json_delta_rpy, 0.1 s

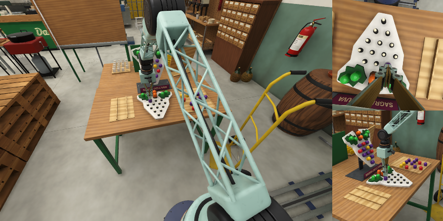R 951 125 897, 0 0 -100, 1 100 0, 0. Camera 59 191 1591, 69 -17 -70, -23 -97 0

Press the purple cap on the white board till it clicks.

{"arm": {"position": {"x": -0.1, "y": 0.1, "z": -5.3}}}
